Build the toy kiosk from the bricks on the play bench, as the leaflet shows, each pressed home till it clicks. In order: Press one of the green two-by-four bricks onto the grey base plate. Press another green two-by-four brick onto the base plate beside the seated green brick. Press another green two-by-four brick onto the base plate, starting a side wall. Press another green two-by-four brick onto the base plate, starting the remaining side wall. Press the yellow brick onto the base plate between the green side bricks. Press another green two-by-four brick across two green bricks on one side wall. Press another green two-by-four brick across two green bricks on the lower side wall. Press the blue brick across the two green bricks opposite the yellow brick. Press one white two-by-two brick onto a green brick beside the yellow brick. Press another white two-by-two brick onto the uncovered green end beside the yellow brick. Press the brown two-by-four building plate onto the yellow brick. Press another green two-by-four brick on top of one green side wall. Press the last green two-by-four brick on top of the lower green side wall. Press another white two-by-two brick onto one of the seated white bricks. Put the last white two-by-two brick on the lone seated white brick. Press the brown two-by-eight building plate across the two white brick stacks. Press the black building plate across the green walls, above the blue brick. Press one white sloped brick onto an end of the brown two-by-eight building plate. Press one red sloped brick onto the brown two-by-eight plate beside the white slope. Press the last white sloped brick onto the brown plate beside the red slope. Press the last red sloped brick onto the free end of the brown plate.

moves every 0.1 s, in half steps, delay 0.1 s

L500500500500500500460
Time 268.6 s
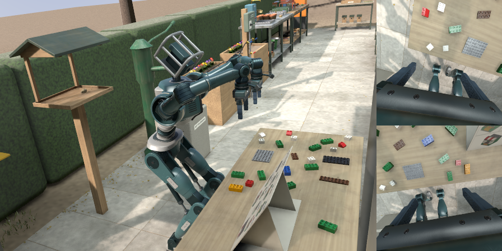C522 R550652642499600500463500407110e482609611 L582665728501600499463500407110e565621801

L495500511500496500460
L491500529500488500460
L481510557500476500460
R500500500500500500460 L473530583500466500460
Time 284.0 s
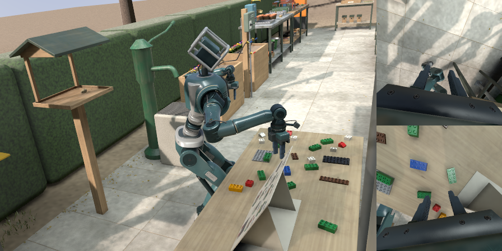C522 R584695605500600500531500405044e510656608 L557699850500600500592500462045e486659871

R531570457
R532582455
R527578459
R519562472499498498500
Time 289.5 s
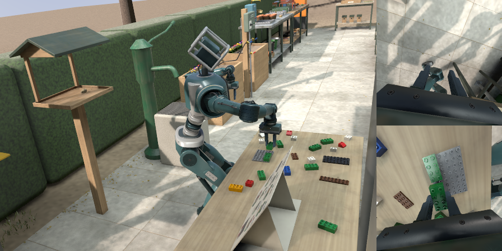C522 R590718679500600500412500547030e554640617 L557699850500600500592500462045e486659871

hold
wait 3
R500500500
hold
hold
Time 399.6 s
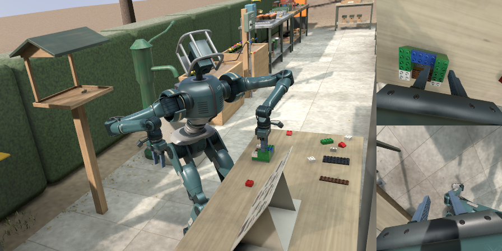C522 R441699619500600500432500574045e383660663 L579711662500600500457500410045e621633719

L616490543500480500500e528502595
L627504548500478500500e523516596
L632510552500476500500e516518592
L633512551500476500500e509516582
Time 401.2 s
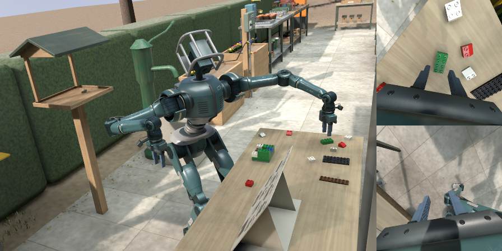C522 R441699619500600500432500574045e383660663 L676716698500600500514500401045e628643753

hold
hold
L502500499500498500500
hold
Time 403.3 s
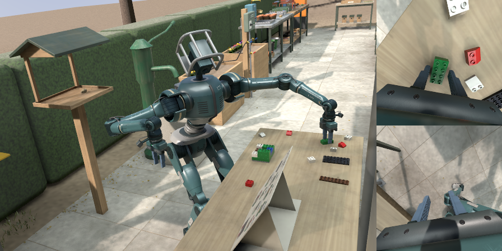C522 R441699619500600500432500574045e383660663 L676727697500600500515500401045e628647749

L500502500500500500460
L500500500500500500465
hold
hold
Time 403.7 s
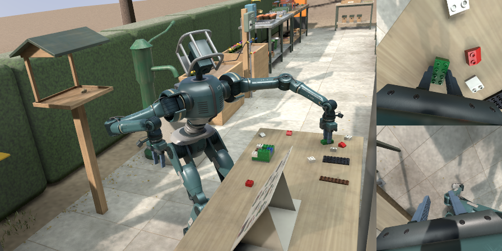C522 R441699619500600500432500574045e383660663 L676727697500600500515500401031e628647749

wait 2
L500474500
L493446500500502500500
L458434493500508500500
L418442484500516500500e495462548
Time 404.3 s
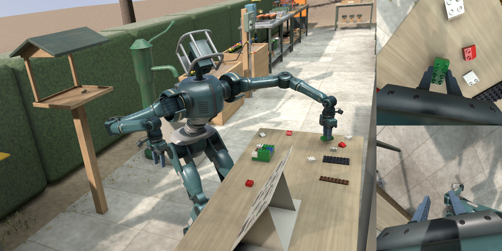C522 R441699619500600500432500574045e383660663 L676721697500600500514500401031e628645751

L386460480500522500500
L367476478501526502500
L361486476501528502500
L358486475501528502500
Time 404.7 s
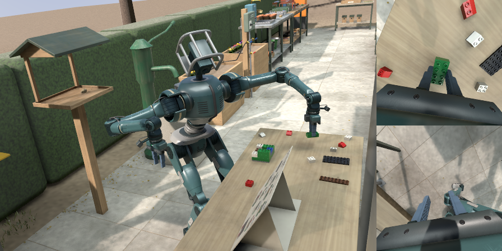C522 R441699619500600500432500574045e383660663 L649712692501600500496500400031e627639762

L356486476501528502500
L358486475500528503500e501482477
L357486474500528503500
L358488475501528502500
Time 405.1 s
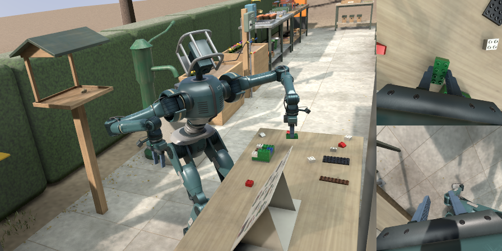C522 R441699619500600500432500574045e383660663 L619708687501600500476500403031e627637761

L369492477501526502500
L386496480500522503500
L418508487500516503500
L453516492
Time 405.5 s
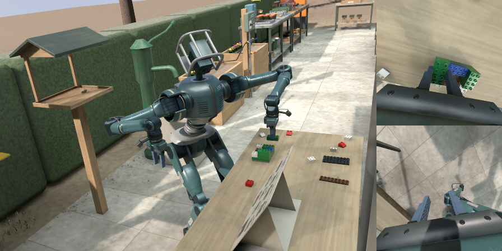C522 R441699619500600500432500574045e383660663 L592707683501600500459500409031e627634749

L479514495500504500500
L493506497500502500500
hold
hold
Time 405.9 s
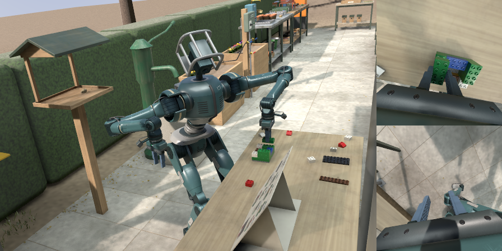C522 R441699619500600500432500574045e383660663 L588709682500600500456500410031e627634743

hold
L500500500
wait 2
L498516501e499498496
L498530501
L498526501
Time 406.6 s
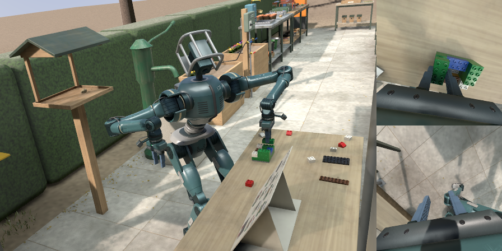C522 R441700619500600500432500574045e383660663 L588711683500600500456500410031e627634743

L498514501
L500506500
hold
hold
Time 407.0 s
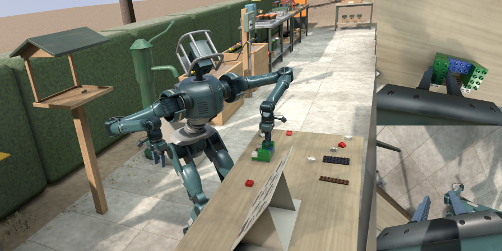C522 R441699619500600500432500574045e383661663 L588714683500600500456500410031e627635742

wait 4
L500502500
L500504500
L500504500
L500506500
L500512500
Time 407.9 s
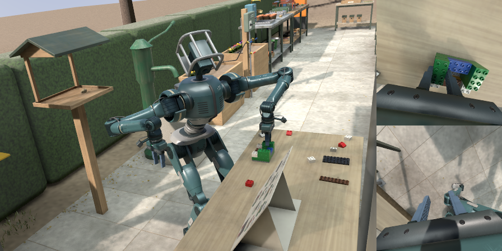C522 R441699619500600500432500574045e383661663 L588715683500600500456500410031e627635742

L500520500
L500526500
L500532503
hold
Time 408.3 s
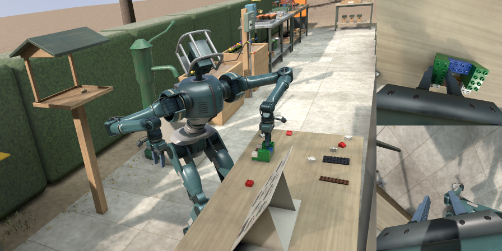C522 R441699619500600500432500574045e383660663 L588715683501600500456500410031e627636741

L500530503
hold
hold
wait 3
L500512500
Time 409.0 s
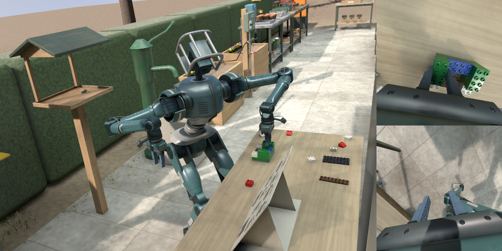C522 R441700619500600500432500574045e383661663 L588716683501600500456500410031e627636741

L500500500500500500500
L500498500
hold
L500502500
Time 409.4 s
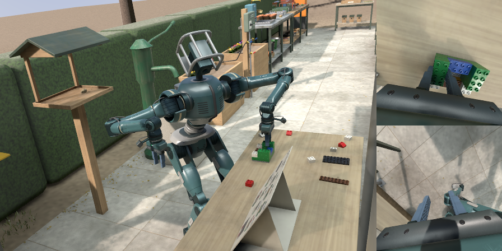C522 R441699619500600500432500574045e383661663 L588716682501600500456500410031e627636742

L500506500
L500510503
L500516503
L500520503
hold
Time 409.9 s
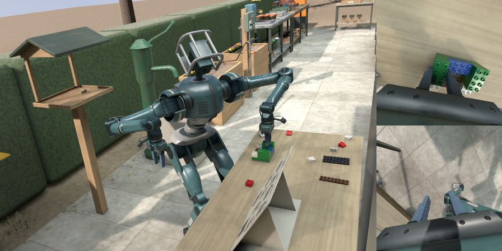C522 R441699619500600500432500574045e383660663 L588716683501600500456500410031e627636742

L500522503
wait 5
L500510500
L500500500
L500498500
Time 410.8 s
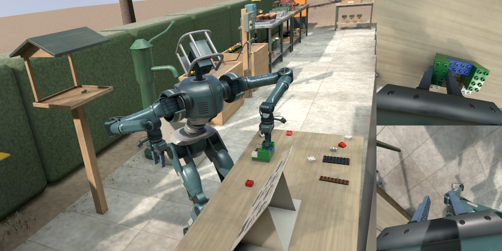C522 R441700619500600500432500574045e383661663 L588716682501600499456500410031e627636742

hold
L500502503
L501506502
L500512500
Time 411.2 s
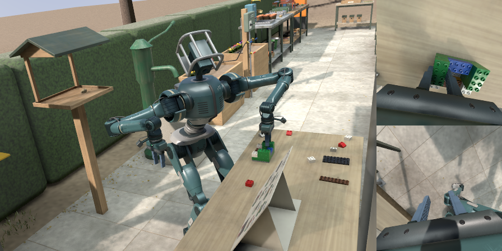C522 R441699619500600500432500574045e383661663 L588716683501600500456500410031e627636742

L500516500
L500518500
L500518500500500500500
hold
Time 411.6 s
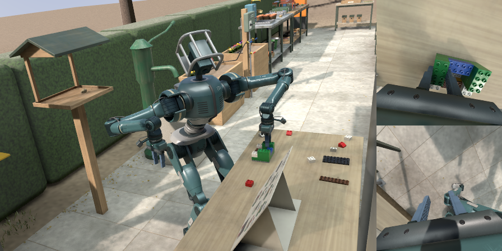C522 R441699619500600500432500574045e383660663 L588717683502600499456500410031e627637741

L500514500
hold
hold
L500518500
L500522500
L500524500
hold
L500524500
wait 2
L499514498e500498493
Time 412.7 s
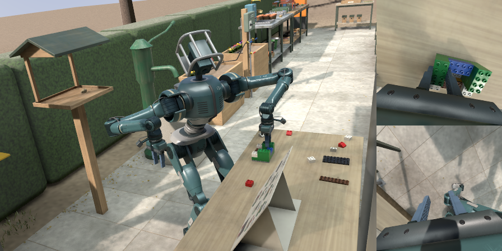C522 R441699619500600500432500574045e383660663 L588717683502600499456500410031e627637741

L499504498501500502511
L499502498
L500502500500500500500
hold
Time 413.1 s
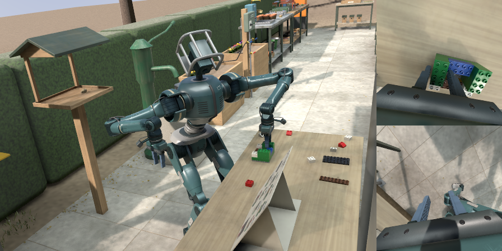C522 R441699619500600500432500574045e383660663 L588717682501600500456500410042e627636741

L500494500500500500504
L502472499
L510450493500496500500
L543454470500486500500
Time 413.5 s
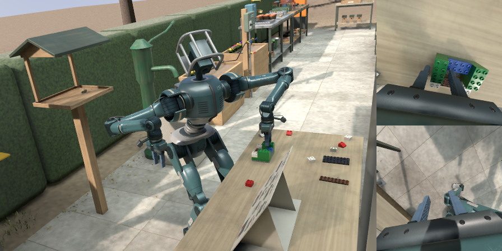C522 R441699619500600500432500574045e383660663 L588713682502600499456500410046e627635742

L579472445501476502500
L604494429501468502500e496496473
L614512422500464500500
L619518419500462500500
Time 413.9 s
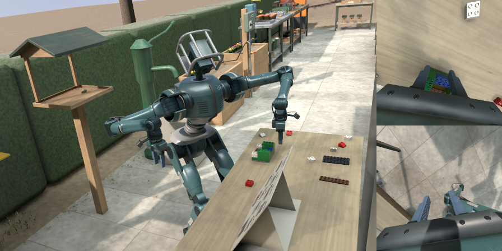C522 R441699619500600500432500574045e383660663 L606708670501600500475500403046e627633740

L619522419500464500500
L611522425499466498500
L596522435499470498500
L565526454499480498500
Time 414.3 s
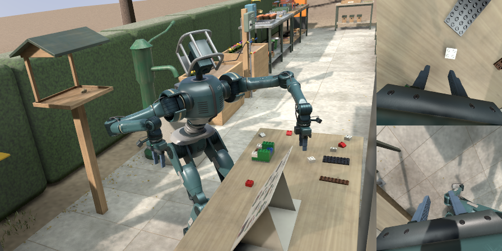C522 R441699619500600500432500574045e383660663 L630712653500600501501501400046e625638727

L538528474499488498500
L516520488
L505508497
hold
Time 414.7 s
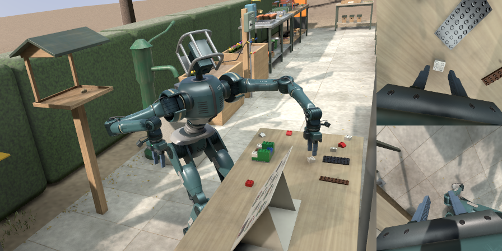C522 R441699619500600500432500574045e383660663 L637717648500600500509500400046e622643719

hold
hold
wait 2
L500520500
L498540501
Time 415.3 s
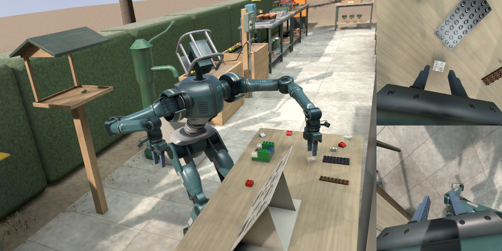C522 R441699619500600500432500574045e383660663 L637717648500600500509500400046e622643719

L498548501
L500540500e497516492
L500526500e498506494
L500514500500502500460
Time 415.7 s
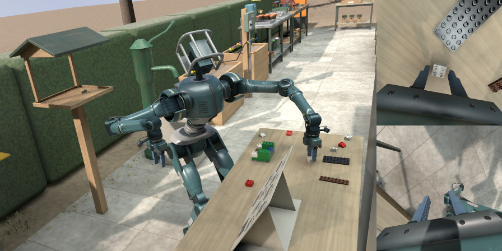C522 R441699619500600500432500574045e383660663 L637725648500600500509500400046e622647718

L500506500500502500460
L500502500500500500460
L500500500500500500466
hold
